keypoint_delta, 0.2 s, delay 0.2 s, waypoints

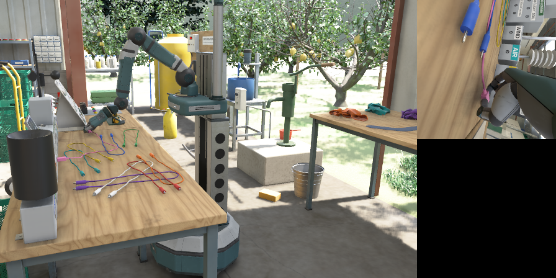R -643 468 1917, -69 66 29, -39 0 -92, 6, tips 17 32 106, 18 61 108, 6 44 63. Base. Camera 482, 0 25 97, 100 -1 0

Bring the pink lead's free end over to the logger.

R512439458492502480500502488t501512494i503486492m500500500 B500500500
